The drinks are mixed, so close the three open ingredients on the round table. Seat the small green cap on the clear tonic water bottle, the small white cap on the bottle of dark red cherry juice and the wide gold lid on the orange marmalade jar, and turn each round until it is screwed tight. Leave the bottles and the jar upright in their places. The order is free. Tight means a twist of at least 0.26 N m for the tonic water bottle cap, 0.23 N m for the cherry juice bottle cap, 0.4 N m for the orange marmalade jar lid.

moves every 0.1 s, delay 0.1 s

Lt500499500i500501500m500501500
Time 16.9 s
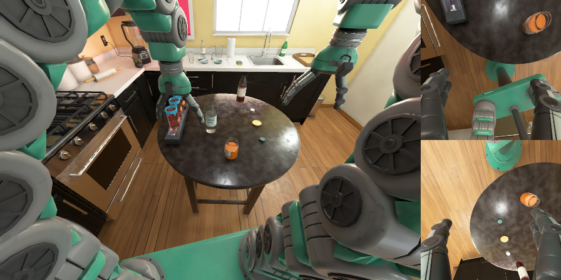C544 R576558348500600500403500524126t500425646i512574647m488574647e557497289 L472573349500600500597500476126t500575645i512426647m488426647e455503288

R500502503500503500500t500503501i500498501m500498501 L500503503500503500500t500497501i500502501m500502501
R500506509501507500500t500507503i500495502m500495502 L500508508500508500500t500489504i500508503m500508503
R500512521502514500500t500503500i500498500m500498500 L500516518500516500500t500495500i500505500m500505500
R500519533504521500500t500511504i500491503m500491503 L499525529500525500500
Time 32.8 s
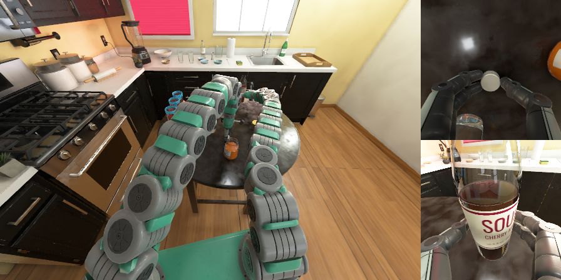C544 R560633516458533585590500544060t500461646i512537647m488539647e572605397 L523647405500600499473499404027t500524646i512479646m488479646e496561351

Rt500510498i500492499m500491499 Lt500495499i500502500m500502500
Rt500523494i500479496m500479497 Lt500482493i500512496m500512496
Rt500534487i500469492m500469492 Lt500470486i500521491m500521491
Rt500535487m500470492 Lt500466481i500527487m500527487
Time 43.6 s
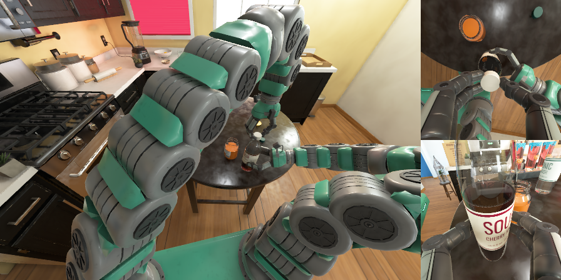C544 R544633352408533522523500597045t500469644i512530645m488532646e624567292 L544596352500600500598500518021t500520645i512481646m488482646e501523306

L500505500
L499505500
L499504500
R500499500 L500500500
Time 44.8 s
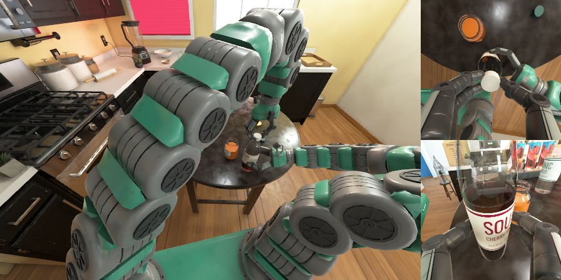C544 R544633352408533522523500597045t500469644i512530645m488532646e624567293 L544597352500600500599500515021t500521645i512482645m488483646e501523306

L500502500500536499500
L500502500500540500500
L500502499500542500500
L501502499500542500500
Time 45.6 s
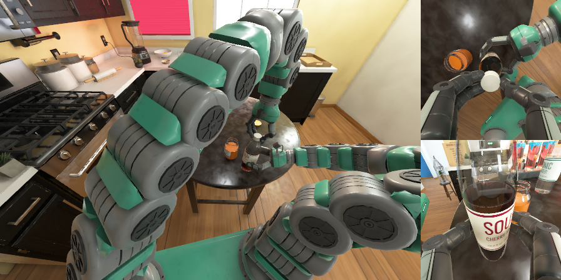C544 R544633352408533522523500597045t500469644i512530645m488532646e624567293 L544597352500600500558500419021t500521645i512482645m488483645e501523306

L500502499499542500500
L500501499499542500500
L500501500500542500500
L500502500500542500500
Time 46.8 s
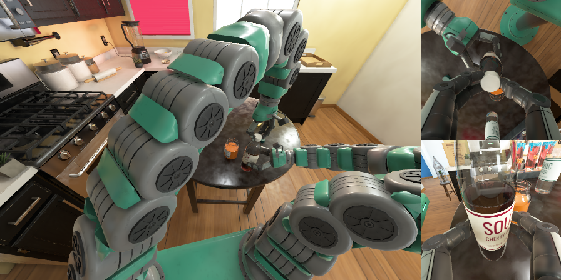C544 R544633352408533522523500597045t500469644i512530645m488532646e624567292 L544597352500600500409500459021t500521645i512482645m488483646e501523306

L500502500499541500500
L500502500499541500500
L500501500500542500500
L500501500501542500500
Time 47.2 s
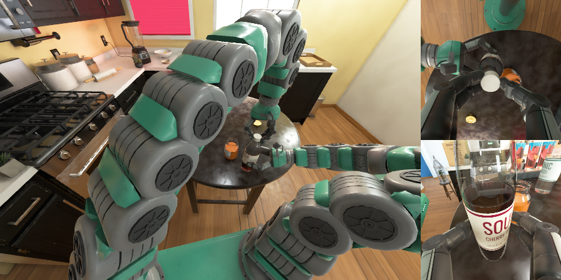C544 R544633352408533522523500597045t500469644i512530645m488532646e624567292 L544597352500600500401500516021t500521645i512482645m488483646e500523307

L500502500500541500500
L500502500500541500500
L500501500500541500500
L500501500500541500500
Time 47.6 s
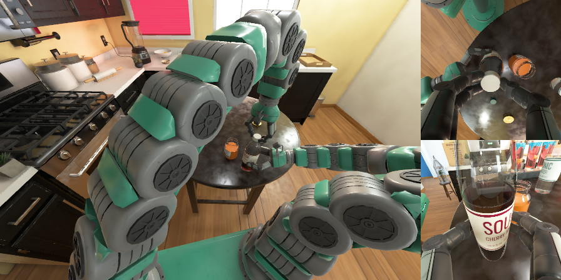C545 R544633352408533522523500597045t500469644i512530645m488532646e624567292 L544598352500600500427500569021t500521645i512482645m488483646e500523307

L500502500500541500500
L500501500500540500500
L500501500500535500500
L500502500500529500500
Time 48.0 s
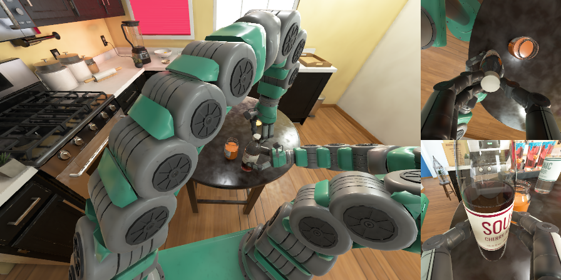C544 R544633352408533522523500597045t500468645i512530645m488531646e624567292 L544598352500600500475500597021t500521645i512482645m488482646e500523307

L500502500500522500500
L500501500500516500500
hold
Rt500533487i500475493m500475492
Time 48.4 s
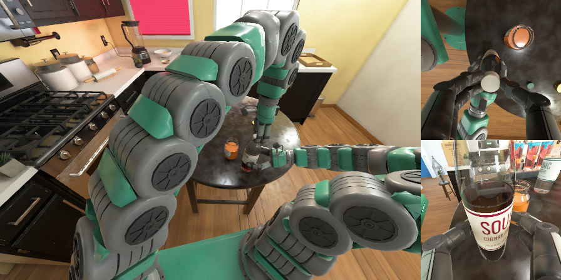C544 R544633352408533523524500597045t500468645i512530645m488531645e624567292 L544598352501600500503500600021t500521645i512482645m488482646e500523307

hold
hold
Lt500480492i500517493m500516493
Lt500496499i500503499m500503499
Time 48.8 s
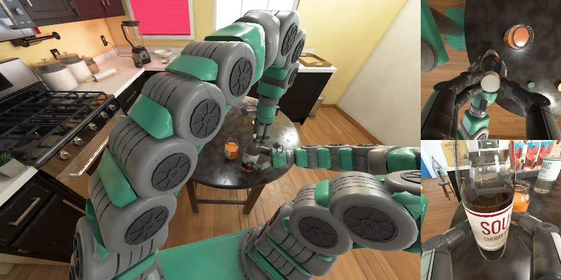C544 R544633352408533523524500597045t500468645i512530645m488531645e624567292 L544598352501600500503500600021t500521645i512482645m488482646e500523307

Lt500501500i500499500m500499500
Lt500501500i500499500m500499500
Lt500501500i500499500m500498500
Lt500502500i500499500m500498500
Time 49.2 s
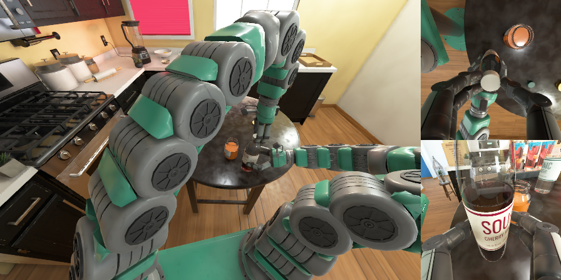C544 R543633352408533522523500597045t500468645i512530645m488531645e624567292 L544598352501600500504500600026t500523646i512479646m488481646e500523307

Lt500506500i500495500m500493500
L500501500i500494501m500492501
Lt500503500i500494501m500494501
Li500497501
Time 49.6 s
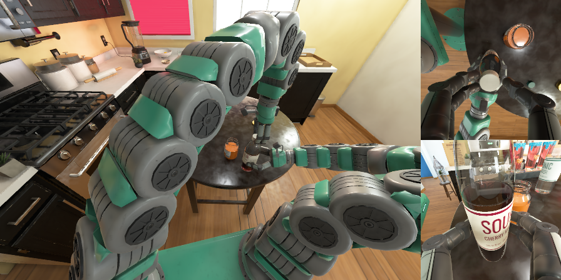C544 R544633352408533522523500597045t500468645i512529645m488531645e624567293 L544598352500600500504500600037t500528646i512474646m488474646e500523307

hold
hold
R500497500 L500496500t500501500
R501494500 L499491500t500503500i500498500m500497500
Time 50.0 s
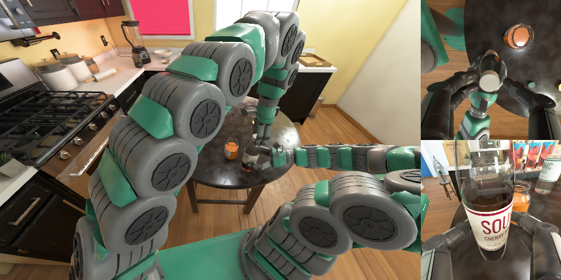C544 R544633352408533522523500597045t500468645i512529645m488531645e624567292 L544598352500600500504500600039t500528646i512472647m488473647e500523307

R502490502 L496487501501499499500
R505487506500501500500 L491486503502496496500
R510484514500502500500 L482492506504492491500t500505500i500494500m500494500
R516483522500504500500 L473501508505489487500t500502500i500498500m500498500
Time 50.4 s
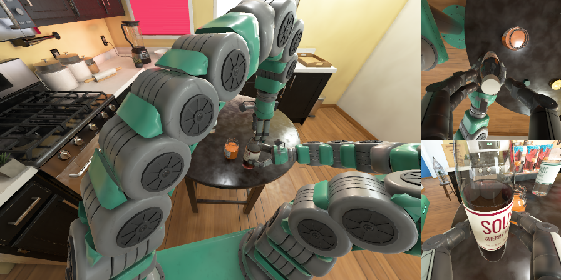C544 R545629353408533523524500597045t500468645i512529645m488531645e623564292 L542593353504600502500498600044t500531646i512470647m488470647e497521306

R523485531500505500500 L467508510506487485500t500507500i500493500m500493500
R528487538500507500500 L466512510505486484500t500502500i500498500m500498500
R532488543500508500500 L466515510504486483500t500507500i500493500m500493500
R531488545500508501500 L467518510504487482500t500502500i500498500m500498500
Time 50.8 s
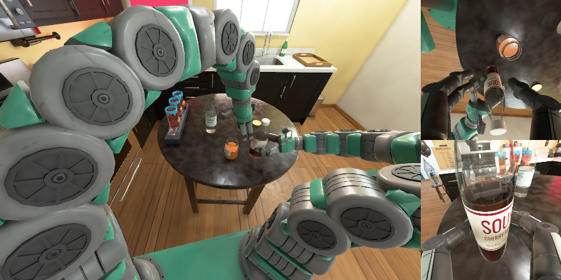C544 R555623367410534529531500595045t500468645i512529645m488531645e623561296 L529597357524596512480492598054t500536646i512465647m488465647e475516302

R531488546501508501500 L470522508504489482500t500507500i500493500m500493500
R529490547501509500500 L473524507504491482500t500502500i500498500m500498500
R522493549500509500500 L477526506504492482500t500507500i500493500m500493500
R516496551500509500500 L480526505504494483500t500502500i500497500m500497500
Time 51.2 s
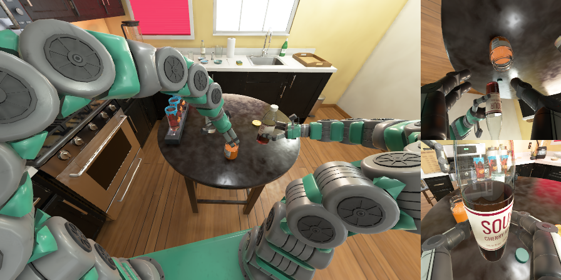C544 R568618386414533538541500591045t500468645i512529645m488531645e625560305 L518606360545586523464494593065t500542646i512460647m488460647e450520301

R507499553500509500500 L484526504504496485500t500507500i500493500m500493500
R500501555501510500500 L487526503504497486500t500502500i500497500m500497500
R495504557501510500500 L488526503505498487500t500507500i500493500m500493500
R495505558500511500500 L489526502505499487500t500503500i500497500m500497500
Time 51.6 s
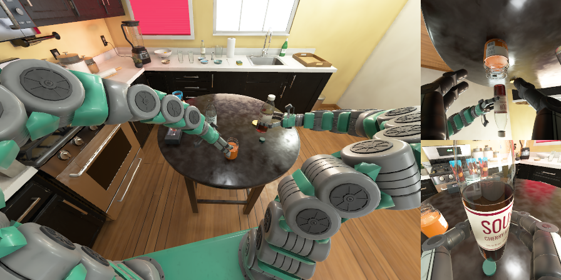C544 R571618408419533548551500586045t500468645i512529645m488531645e622561319 L512617362561573531457497590076t500547646i512454647m488454647e431532303

R493505557500510500500 L491525502504499488500t500506500i500494500m500494500
R493504557500510500500 L493523502504499489500t500502500i500498500m500498500
R494505557501511500500 L494523501504500489500t500504500i500496500m500496500
R493506557501511500500 L493523501504500489500t500502500
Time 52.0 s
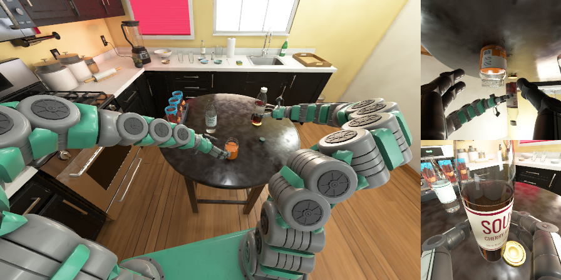C544 R568619432425533557561501580045t500468645i512529645m488531645e615565335 L509627363572560536456499590086t500552646i512449647m488449647e416549308

R494505557500511500500 L494520501504499490500t500503500m500497500
R493504558500510499500 L495515501503499492500i500498499
R494505558500511499500 L497509502502500496500
R493506558501511500500
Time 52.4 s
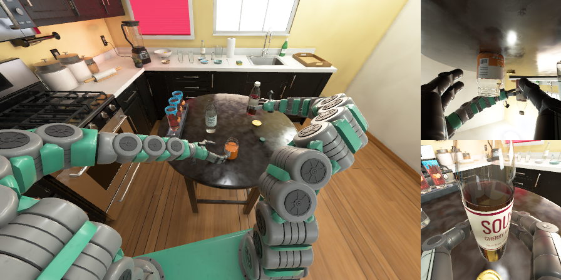C544 R566621456433534566570500571045t500468645i512529645m488531645e604569352 L507634364578548540454500589091t500555646i512447647m488446647e404569311

R495505558501511500500e469514539
R493506557500511500500 L500500499
R494504557500511500500
R493505557501510500500
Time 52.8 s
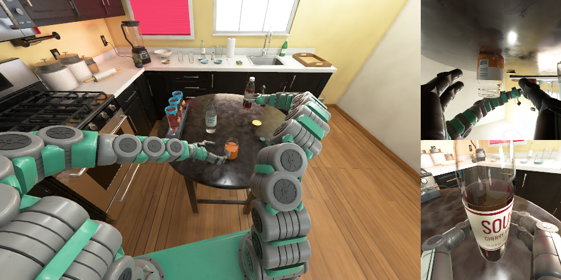C544 R563624480442534574579501562045t500468645i512529645m488531645e592576369 L507634364578547540455499589092t500555646i512446646m488446647e403571311

R495505557501511499500
R494504557501511499500
R495505552501510500500
R496508545501509500500
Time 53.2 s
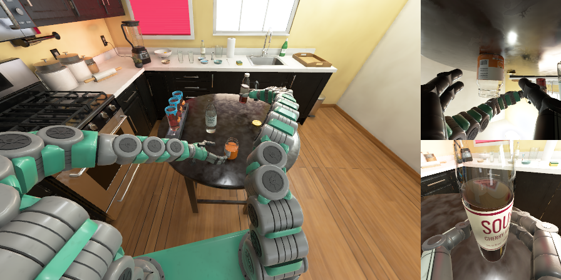C545 R561626503451534580586501552045t500468645i512529645m488531645e578587386 L507634364578548540455499589092t500555646i512446646m488446647e403571311

R497509534502507500500
R498510523502505500500
R500512512
R500509505501502501500
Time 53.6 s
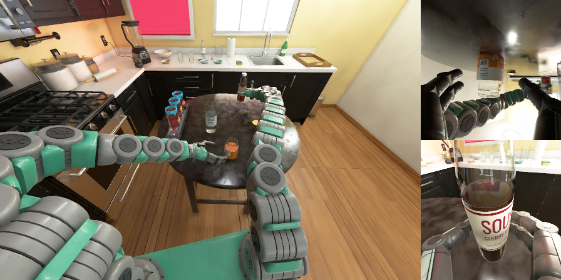C545 R560630516457534584589500546045t500468645i512529645m488531645e573600396 L507634364578548540455499589092t500555646i512446646m488446647e403571311

R501509501
R500506500
R500503500
R500502501t500526491i500481495m500481495
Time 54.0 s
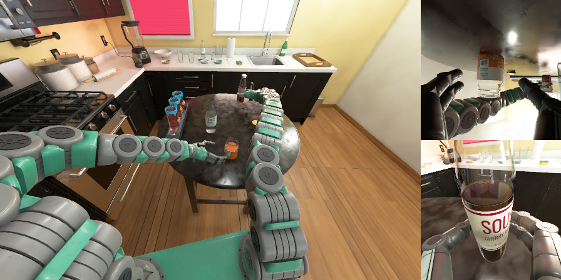C545 R560633516458533585590500544045t500468645i512529645m488531645e573603396 L507634364578548540455499589092t500555646i512446646m488446647e403571311

Rt500509498i500493499m500493499
Rt500499500i500501500m500501500
Rt500499500i500501500m500501500
Rt500499500i500501500m500501500
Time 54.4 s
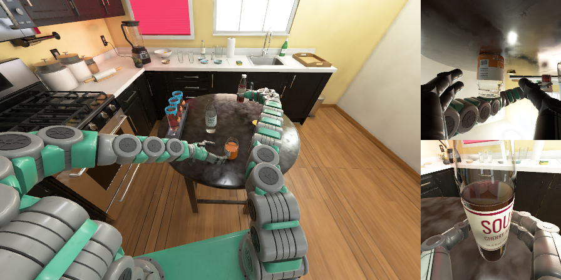C544 R560633516458533585590500544050t500465645i512532646m488533646e573604397 L507634364578548540455499589092t500555646i512446646m488446647e403571311

Rt500499500i500501500m500501500
Rt500496500i500505500m500504500
Rt500489500i500512500m500511500
Rt500488500i500513501m500512501
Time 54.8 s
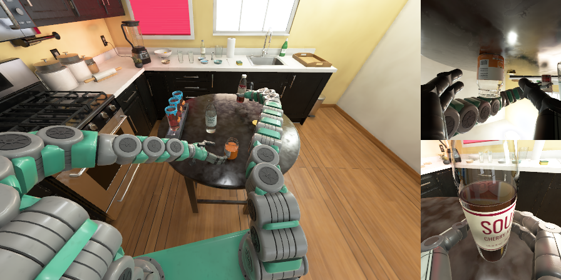C544 R560633516458533585590500544057t500462645i512536646m488537646e573604397 L507634364578548540455499589092t500555646i512446646m488446647e403571311

Rt500494501i500507501m500507501
Rt500499500m500501500
hold
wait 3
R502498495t500499500i500501500m500501500
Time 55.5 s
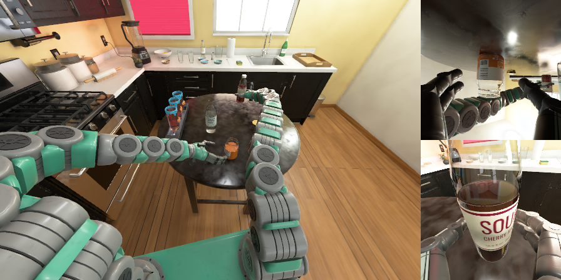C544 R560633516458533585590500544073t500454645i512545647m488545646e572604397 L507634364578548540455499589092t500555646i512446646m488446647e403571311

R505497490t500497500i500502500m500503500
R509494482i500503500
R514490474500500499500
R516489467500499495500t500497500i500504500m500503500
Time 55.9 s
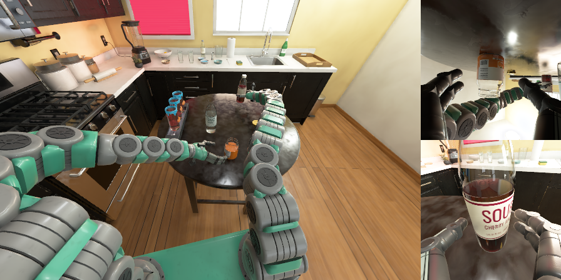C545 R563631511458532585590500544078t500452645i512547647m488547646e573600393 L507634364578548540455500589092t500555646i512446646m488446647e403571311

R516491464500496489500t500498500i500502500
R512494465500492479500t500497500i500503500m500503500
R510496467500488471500t500499500i500501500m500501500
R506500469500483464500
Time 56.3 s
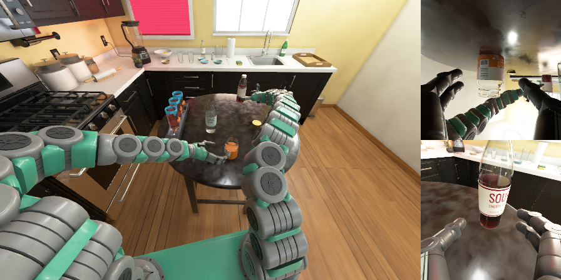C544 R568629497460540583585481550083t500449645i512550647m488550646e577586382 L507634364578548540455500589092t500555646i512446646m488446647e403571311

R506500471501479460500e509462488
R504501472500475459500
R506502472499473459500t500501500i500499500m500499500
R506503472498472461500
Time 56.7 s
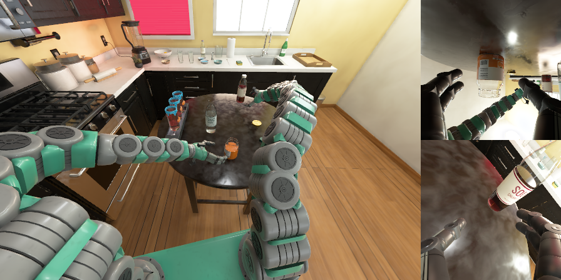C544 R570630485464559572545443569083t500449645i512550647m488550646e580571376 L507634364578548540455499589092t500555646i512446646m488446647e403571311

R505502471498470463500t500501500
R505502472497467465500t500504500i500498500m500497500
R506503473496466466500t500501500m500499500
R506504473495464468500t500504500i500497500m500496500
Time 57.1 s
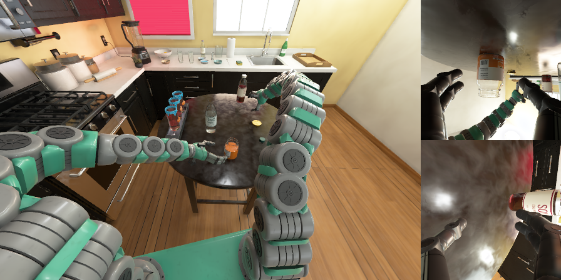C544 R572631473472577557481437575079t500452645i512548647m488548646e579560374 L507634364578548540455499589092t500555646i512446646m488446647e403571311

R504504472494463471500t500499500i500499500m500499500
R505503472493461473500t500502500i500498500m500497500
R505504472492460475500t500498500i500500499m500500501
R504504472491459477500t500499500i500499500
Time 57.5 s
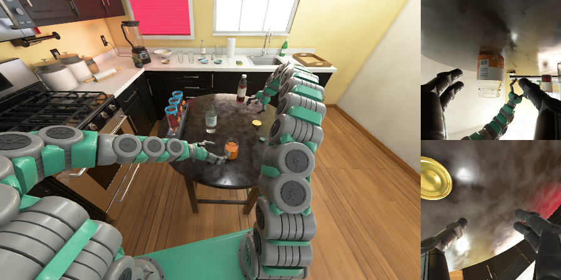C544 R574633461481590539424461552076t500453645i512546647m488546646e575555374 L507634364578548540455499589092t500555646i512446646m488446647e403571311

R505504473490458479500t500499500
R505503474489457481500t500501500
R504504473488457484500m500501499
R504504475488461487500t500504500i500497500m500498499
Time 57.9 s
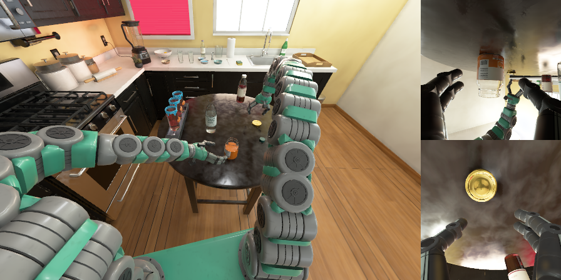C544 R575635449491598518400491501077t500452645i512546647m488546647e570553376 L507634364578548540455499589092t500555646i512446646m488446647e403571311

R503504479488466490500t500501500i500499500m500499499
R503503485490476494500
R502501491494484496500i500501500
R501500495497492498500
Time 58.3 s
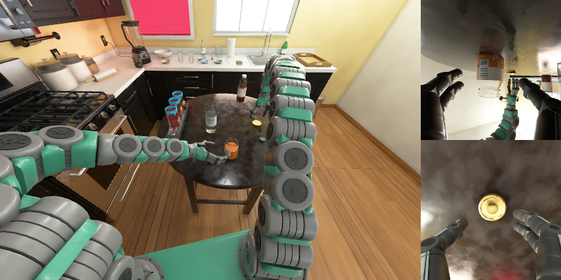C544 R577636441499600502408499461074t500454645i512545647m488545646e566554379 L507634364578548540455499589092t500555646i512446646m488446647e403571311

hold
hold
hold
R500503500 L503501502
R500508500 L507503504t500499499i500501500m500500499
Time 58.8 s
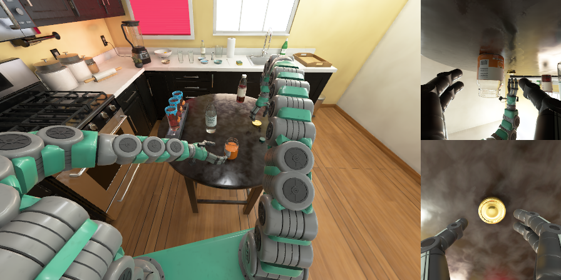C544 R577636440500600500410500456075t500454645i512545647m488545646e565554379 L507634364578548540455499589092t500555646i512446646m488446647e403571311

R500514499 L513505507500500499500
R500518499 L519506509t500498500i500502500m500502500
R500519499 L523507512t500497500i500503500
R500518499 L525508513t500492501i500506501m500505501
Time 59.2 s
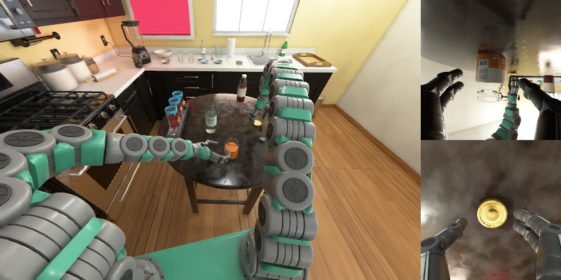C544 R577641440500600500410500456075t500453645i512545647m488545646e566556380 L512636366579547539455500589090t500554645i512447646m488447646e407573315

R499514499 L523507513t500499500i500502500m500502500
R499509500 L520506510t500493500i500507500m500507500
R500503500 L514504508t500502500i500499500m500500499
L509502505i500499500m500499500e512498506
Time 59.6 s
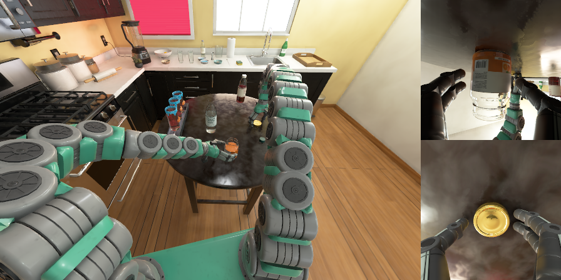C544 R576647440500600500410500456075t500453645i512545646m488545646e566558381 L522639371579547539456500590081t500549646i512451647m488451647e416575322

L504500503e507497503
Le503498501
hold
Rt500503500i500497500m500497500 Lt500497500i500503500m500503500
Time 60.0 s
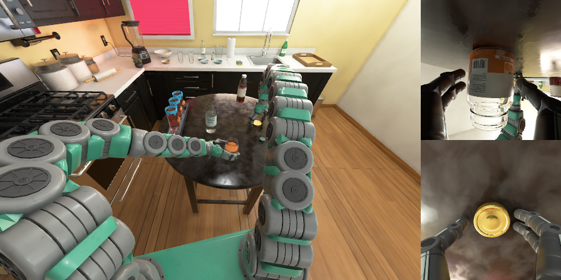C544 R577647440500600500410500456075t500453645i512546646m488545646e566558381 L524639372579547540455500589083t500551646i512451647m488450647e419574324

Rt500505500i500495500m500494500 Lt500495500i500505500m500505500
Rt500505500
Rt500505500i500495500m500495500 Li500505500m500505500
Rt500505500i500495500m500495500 Li500505500m500505500
Rt500505500i500495500m500495500 Lt500499500i500505500m500505500
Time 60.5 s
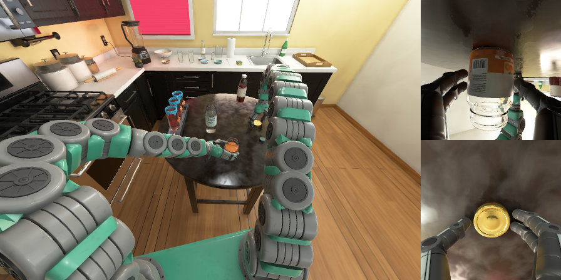C544 R577647440500600500410500456066t500459645i512543646m488540646e566558381 L524639372579547540455500589074t500546646i512455647m488455647e419574324

Rt500505500i500495500m500495500 Lt500497500i500505500m500505500
Rt500505500i500495500m500495500 Li500500499m500501500
Rt500499500i500495500m500500501 Lt500496500i500499500m500499500
Rt500499500i500495500 Lt500495500m500499500
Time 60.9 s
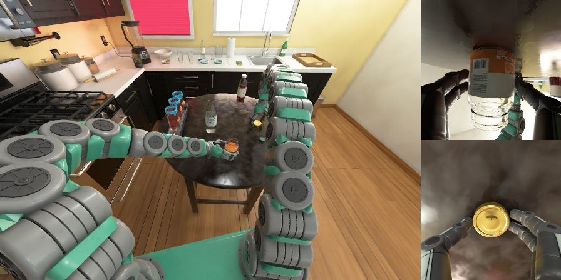C544 R577647440500600500410500456057t500463646i512538646m488536646e566558381 L524639372579547540455500589068t500544646i512459647m488459647e419574324

Ri500495500 Lt500500499
Rt500501500i500500501m500499500 Lt500487498i500511499m500511499
Rt500515497i500491499m500489498 Lt500473494i500523497m500522497
Rt500529492i500480496m500479495 Lt500462488i500530493m500530493
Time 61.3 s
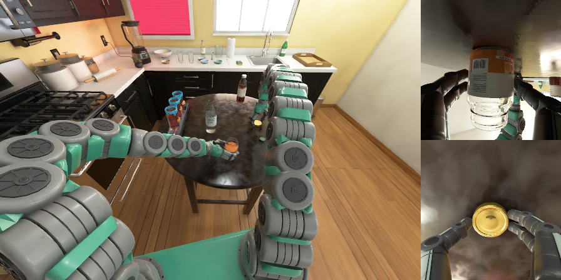C544 R577647440500600500410500456057t500461646i512535647m488536647e566558381 L524639372579547540455500589066t500542645i512459647m488459647e419574324

Rt500537486i500471492m500471492 Lt500463489
Rt500535487 Lt500462488i500531493m500531493
Rt500536487i500469491m500469491
Rt500535487
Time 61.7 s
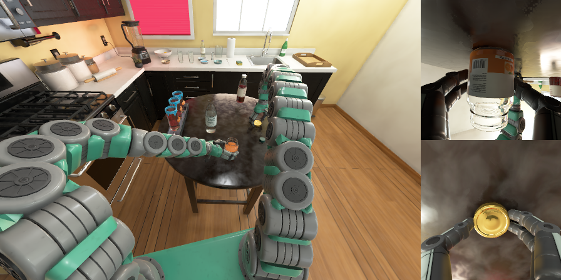C544 R577647440500600500410500456051t500466645i512535646m488534646e566558381 L524639372579547540455500589062t500540645i512460646m488461647e419574324

R500501500
R500500500
R500497500
R499492499
R495483495500499500500
R489476490500497500500
R481471482500494500500
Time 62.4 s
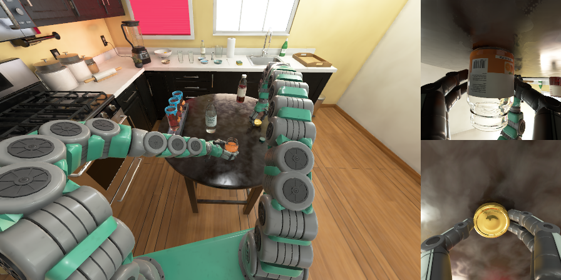C544 R576644439500600500410500456051t500466645i512535647m488534646e565556379 L524639372579547540455500589062t500540645i512460646m488461647e419574324

R472469474500491500500
R465469466499489500500
R461469462499488500500
R460470460499488500500
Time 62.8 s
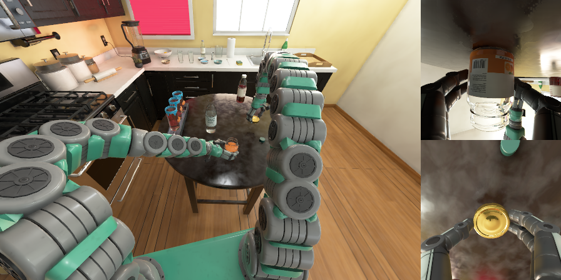C544 R565632429500600501416501446051t500466645i512534647m488534646e558542369 L524639372579547540455500589062t500540645i512460646m488461647e419574324

R459471460499488500500
R458474459498487500500
R457478459498486500500
R456485457498486501500
